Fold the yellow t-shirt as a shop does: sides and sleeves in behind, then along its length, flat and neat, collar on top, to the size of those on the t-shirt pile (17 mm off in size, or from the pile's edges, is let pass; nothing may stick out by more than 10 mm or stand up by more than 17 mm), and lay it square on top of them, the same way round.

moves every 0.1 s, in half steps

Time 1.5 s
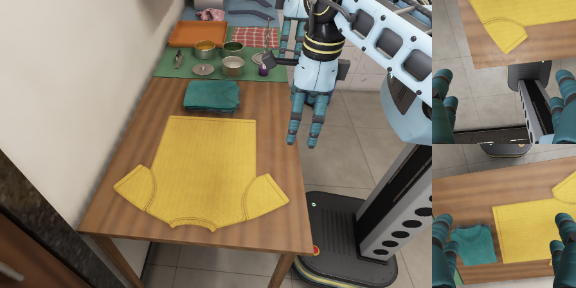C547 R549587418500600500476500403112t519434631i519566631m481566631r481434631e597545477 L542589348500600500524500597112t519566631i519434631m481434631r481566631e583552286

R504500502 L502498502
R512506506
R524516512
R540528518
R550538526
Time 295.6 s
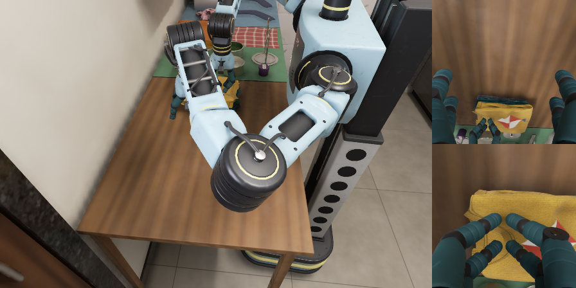C547 R504642453500600500400500506003t519490632i519510631m481510631r481490631e532561519 L486617388502598521400501507112t518566631i519434631m481434631r481566631e511581307

R500524500
R498536502
R496542502
R498542502e486512490
R498536500e488510492
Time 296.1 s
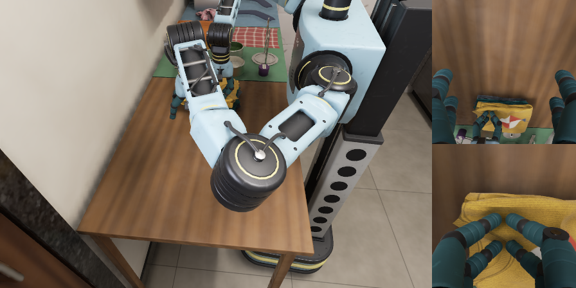C547 R503650453501600500400501506003t519490632i519510631m481510631r481490631e530564518 L486617388502598521400501507112t518566631i519434631m481434631r481566631e511581307

R500522500
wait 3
Rt500501499
hold
R502502502
hold
hold
R502502500t499500500m500500499
hold
hold
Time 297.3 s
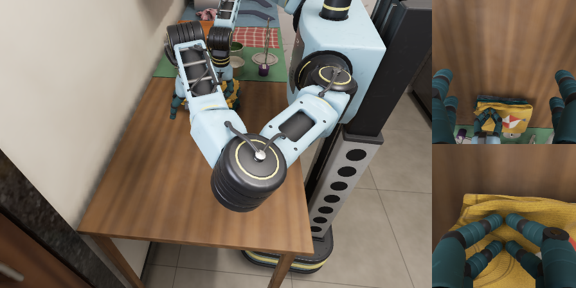C547 R503652453500600500400500506003t518490631i519510631m481509630r481490631e529565518 L486617388502598521400501507112t518566631i519434631m481434631r481566631e511581307

Rt500499501
hold
Rm500501501
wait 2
R502494500
R502486500500500502500
R502474500t501500500
R502464502
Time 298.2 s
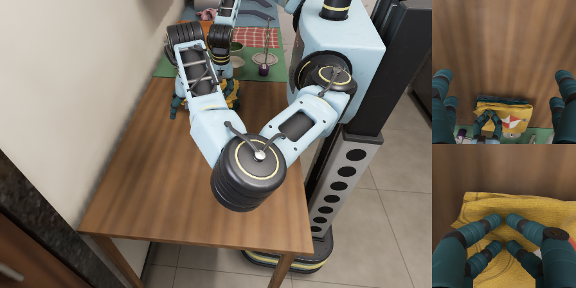C547 R503649453500600500400500506003t519490631i519510631m481510631r481490631e529564518 L486617388502598521400501507112t518566631i519434631m481434631r481566631e511581307

R496460502
R490462502
R478470504
R470476506m500499500
R462484506
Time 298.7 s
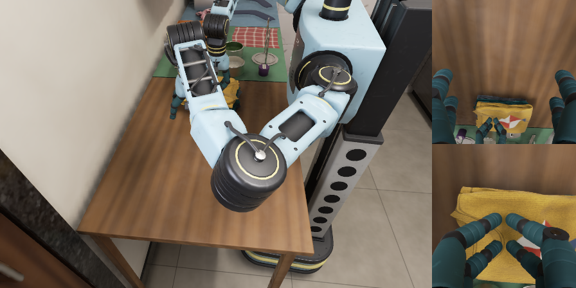C547 R499642454500600500400500506003t519490631i519510631m481510631r481490631e531562519 L486617388502598521400501507112t518566631i519434631m481434631r481566631e511581307

R456490506
R456494506
R458498506e488500486
R466498506
R474498504
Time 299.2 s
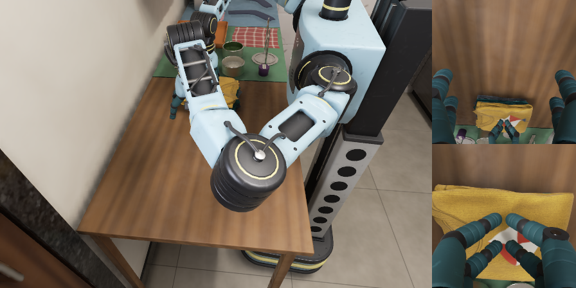C547 R490641455500600500400500506003t519490631i519510631m481509631r481490631e529563517 L486617388502598521400501507112t518566631i519434631m481434631r481566631e511581307

R486498502
hold
hold
hold
R504516498
R504530496
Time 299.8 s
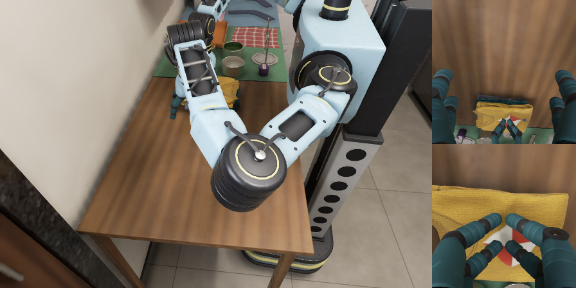C547 R488643455500600500400500506003t519490631i519510631m481509631r481490631e528563516 L486617388502598521400501507112t518566631i519434631m481434631r481566631e511581307

R506542496
R504542500
R504538502
R502530502
R502522500
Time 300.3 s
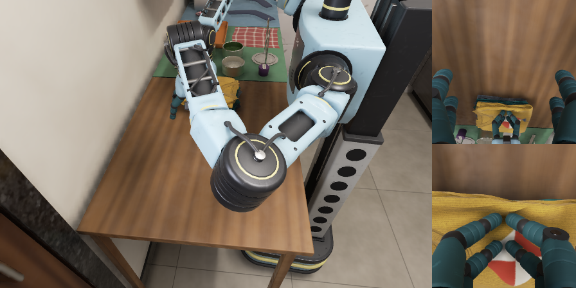C547 R489651454500600500400500506003t519490631i519510631m481509631r481490631e526567515 L486617388502598521400501507112t518566631i519434631m481434631r481566631e511581307

R502516500
Rt499500500
Rm500501500
hold
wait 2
R502494502
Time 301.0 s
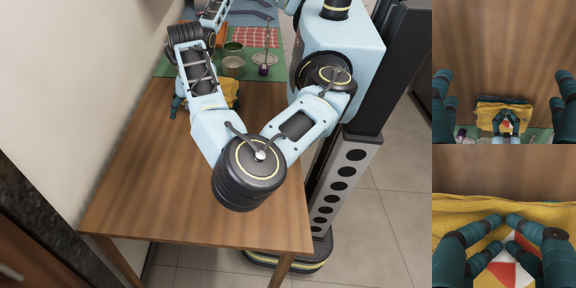C547 R489652454500600500400500506003t518491631i519509631m481509631r481491631e525568515 L486617388502598521400501507112t518566631i519434631m481434631r481566631e511581307

R502482500
R502468500t500500499
R502458502e510478502
R498460516
R496472534t500500501
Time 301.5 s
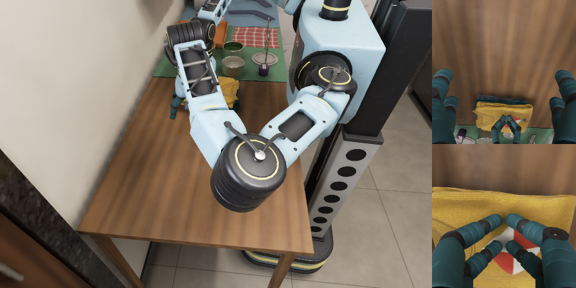C547 R488645456499600500400499506003t518491630i519510631m481510631r481490631e527565516 L486617388502598521400501507112t518566631i519434631m481434631r481566631e511581307

R490484560t500500501
R488494578
R488502576
R492510560
R496522536
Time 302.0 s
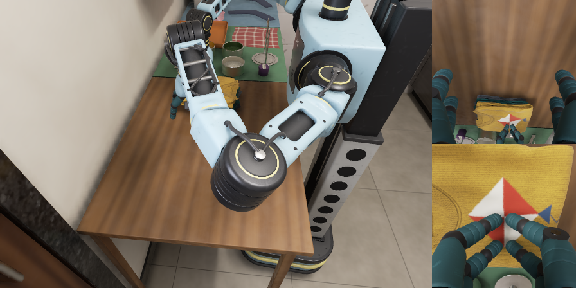C547 R486645470500600499400500506003t518491631i519510631m481510631r481490631e534566524 L486617389502598521400501507112t518566631i519434631m481434631r481566631e511581307

R498532516
R500534504e490508494
R502530500
R502524500
R502516500
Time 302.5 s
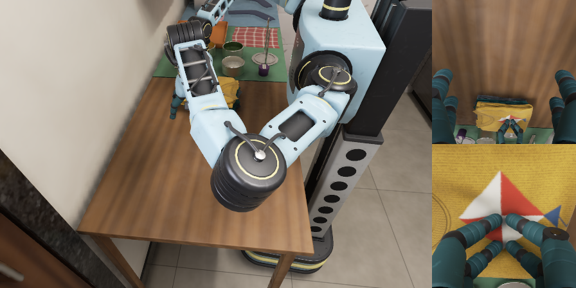C547 R485652471500600500400500506003t518491631i519510631m481510631r481491631e533568524 L486617388502598521400501507112t518566631i519434631m481434631r481566631e511581307

R502510500
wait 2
Rt501499500
hold
R502502502
R502494500r500499501
R502484500
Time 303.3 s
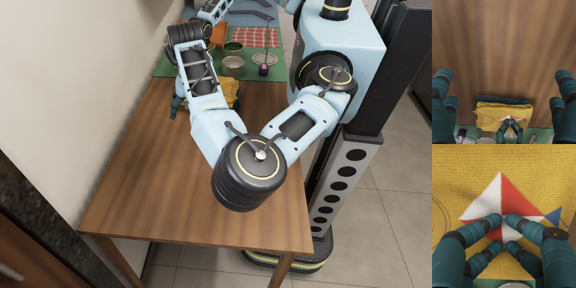C547 R485652471500600500400500506003t519490631i519510631m481509631r481491631e533569524 L486617388502598521400501507112t518566631i519434631m481434631r481566631e511581307

R502470500
R504458500
R512460502
R522470506t499500500
R536484508
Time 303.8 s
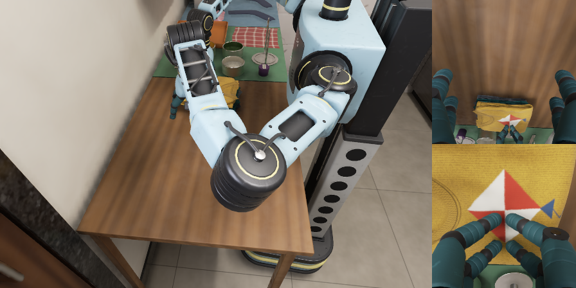C547 R487645471499600500400499506003t519490631i519510631m481510631r481490632e536566525 L486617388502598521400501507112t518566631i519434631m481434631r481566631e511581307

R546494510
R546502510
R538510508e518498512
R524522506r500501499
R512532502
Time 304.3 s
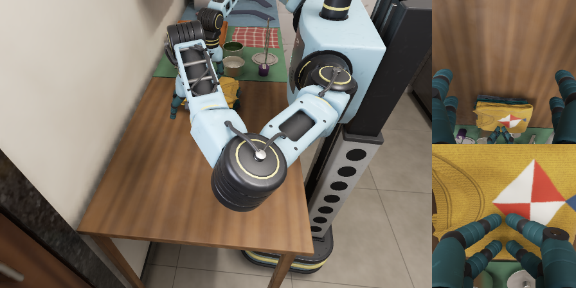C547 R495646473499600500400499506003t518490631i519510631m481510631r481490632e541566529 L486617388502598521400501507112t518566631i519434631m481434631r481566631e511581307

R504534502
R502532500
R502524500
R502516500
hold
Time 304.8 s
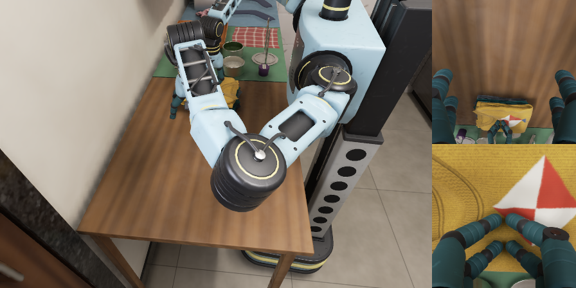C547 R495652473500600500400500506003t518490631i519509631m481510631r481491631e539568529 L486617388502598521400501507112t518566631i519434631m481434631r481566631e511581307

hold
Rt501500500r500499501
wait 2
R502496500
R502488500t500501500
R502476500
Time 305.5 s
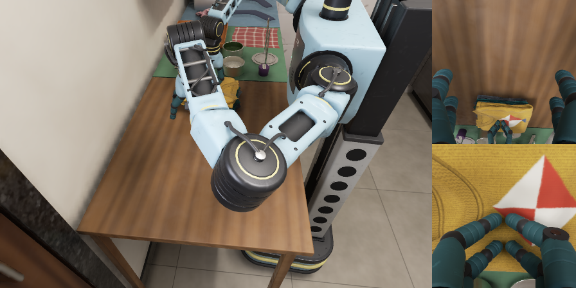C547 R495651473500600500400500506003t519490631i519509631m481509631r481490631e540568529 L486617388502598521400501507112t518566631i519434631m481434631r481566631e511581307

R502464500t500494500i500507500m500507501r500493500
R502454498t500482500i500519500m500518500r500482500
R504450494t500472500i500529500m500529500r500471500
R508448488t500464500i500536500m500536500r500464500
R512448482t500461499i500540499m500540499r500460499e504472492
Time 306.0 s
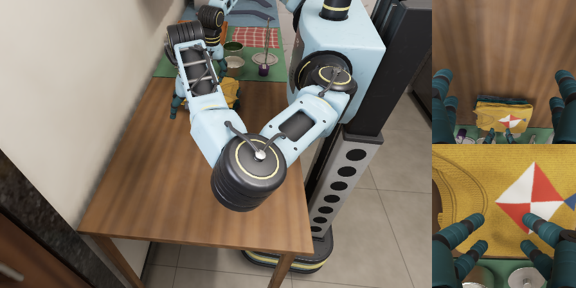C547 R495642472499600500400499506053t519465632i519534632m481534632r481466632e542565530 L486617388502598521400501507112t518566631i519434631m481434631r481566631e511581307

R514450474t500471500i500532499m500532499r500468499
R516450468
R518450462t500493500i500510499m500510499
R522452458t500497499
R522454454
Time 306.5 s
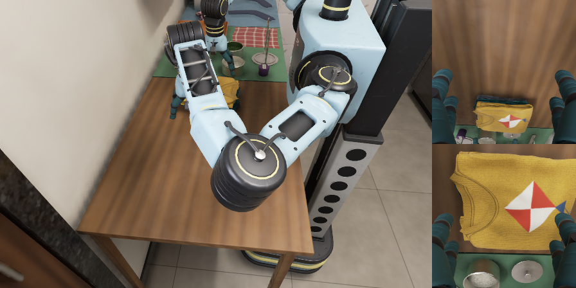C547 R499631465499600500400499507112t519435632i519566631m481566631r481435631e541559527 L486617388502598521400501507112t518566631i519434631m481434631r481566631e511581307

R522456452
R520458454
R518462458
R516472468
R512480478
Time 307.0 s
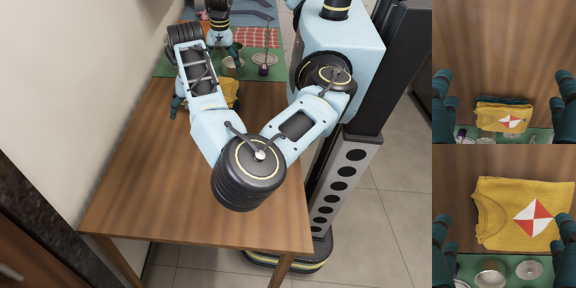C547 R503622455499600500400499506112t519434631i519566631m481566631r481434631e539554522 L486617388502598521400501507112t518566631i519434631m481434631r481566631e511581307

R508490488
hold
hold
hold
R508492496
R516486490
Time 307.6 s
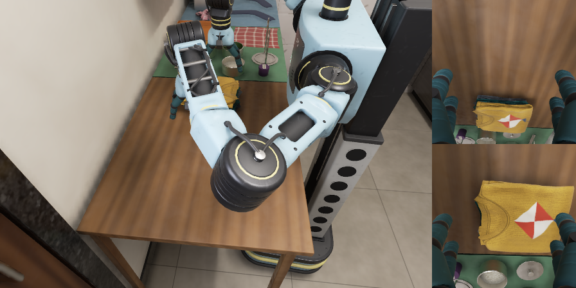C547 R503621454500600500400500506112t519434631i519566631m481566631r481434631e538554521 L486617388502598521400501507112t518566631i519434631m481434631r481566631e511581307

R524480482
R530478478e502480488
R534474476
R536472474
R536472472
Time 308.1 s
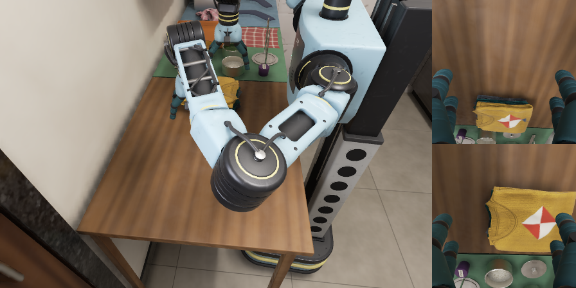C547 R509616449499600500400499506112t519434631i519566631m481566631r481434631e539550519 L486617388502598521400501507112t518566631i519434631m481434631r481566631e511581307

R536472472
R536472474
R534474476
R530476478
R524482482
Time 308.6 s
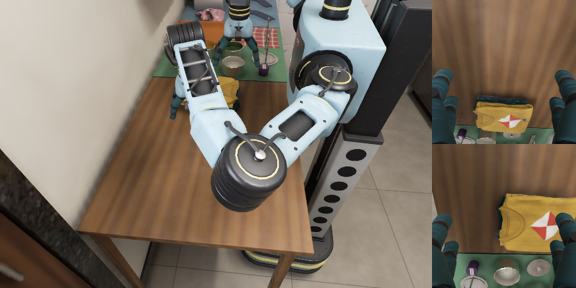C547 R516610443499600500400499506112t519434631i519566631m481566631r481434631e539546515 L486617388502598521400501507112t518566631i519434631m481434631r481566631e511581307

R516488490
hold
hold
hold
hold
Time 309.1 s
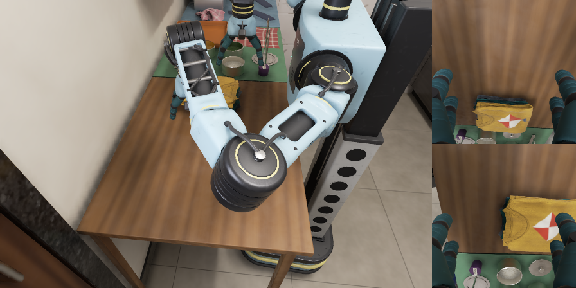C547 R518609442500600500400500506112t519434631i519566631m481566631r481434631e539545515 L486617388502598521400501507112t518566631i519434631m481434631r481566631e511581307

hold
hold
hold
hold
hold
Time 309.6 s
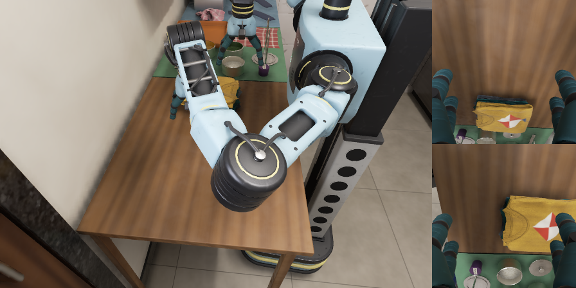C547 R518609442500600500400500506112t519434631i519566631m481566631r481434631e539545515 L486617388502598521400501507112t518566631i519434631m481434631r481566631e511581307

done
